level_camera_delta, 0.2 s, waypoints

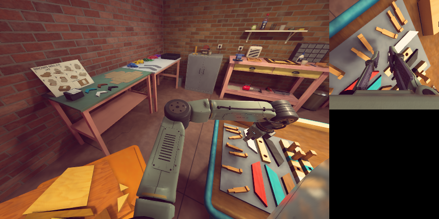R 449 463 390, 17 93 33, 86 -31 42, 25. Base. Head -29 36. Camera 578, 0 58 81, 100 0 0

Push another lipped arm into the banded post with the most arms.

R481504512486488497500 B500500500 E500500
